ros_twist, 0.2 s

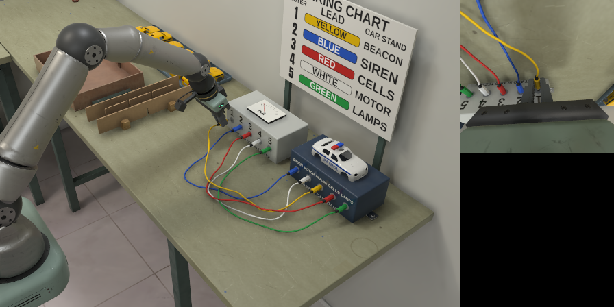R 705 91 56, 37 1 -93, -1 100 0, 12. Camera -21 -924 919, 47 63 -62, 80 -60 0

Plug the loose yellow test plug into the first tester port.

twist: {linear: {x: 0.006, y: -0.002, z: -0.018}, angular: {x: -0.02, y: -0.02, z: -0.04}}
gripper: {position: 0.000}
